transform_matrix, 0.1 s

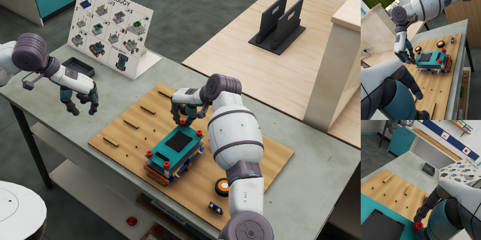R 876 42 892, -1 11 -99, 5 99 11, 2, tips 13 40 153, 32 68 156, 9 56 87. L 643 261 991, -1 2 -100, -69 72 2, 14, tips 21 -34 153, 23 -82 155, 9 -55 93. Base. Camera 111 -545 1905, 54 42 -72, 61 -79 0
right matrix: -0.999 0.050 -0.007 0.876 0.049 0.993 0.106 0.042 0.012 0.105 -0.994 0.892; gripper: 0.002; thumb: 0.013 0.040 0.153; index: 0.032 0.068 0.156; middle: 0.009 0.056 0.087
left matrix: -0.721 -0.693 -0.008 0.643 -0.693 0.721 0.020 0.261 -0.008 0.020 -1.000 0.991; gripper: 0.014; thumb: 0.021 -0.034 0.153; index: 0.023 -0.082 0.155; middle: 0.009 -0.055 0.093
base: 0.000 0.000 0.000

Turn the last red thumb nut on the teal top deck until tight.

right matrix: -0.999 0.050 -0.007 0.876 0.049 0.993 0.107 0.042 0.012 0.106 -0.994 0.892; gripper: 0.000; thumb: 0.025 0.049 0.150; index: 0.027 0.059 0.152; middle: 0.009 0.056 0.086
left index: 0.023 -0.083 0.155
